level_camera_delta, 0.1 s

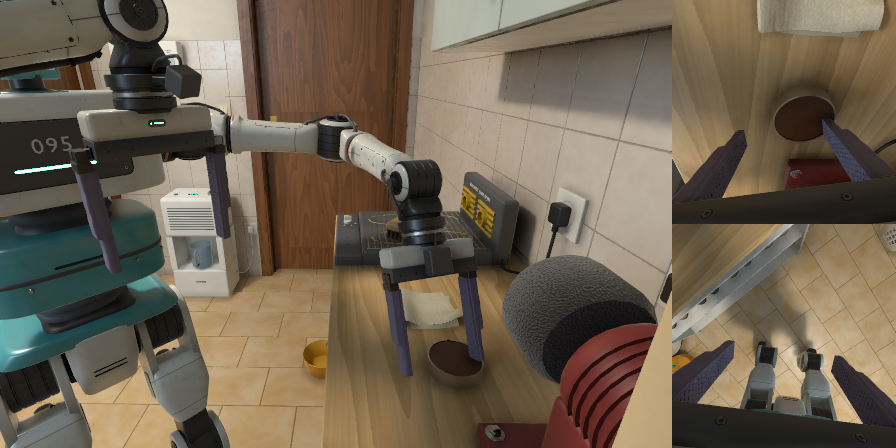R -212 195 429, 0 100 0, -72 0 -69, 128. L 149 374 419, 13 90 -41, 97 -3 24, 100. Camera 408, 0 37 93, 100 1 0

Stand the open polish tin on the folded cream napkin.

R502501499500500500500 L499489500500501503510
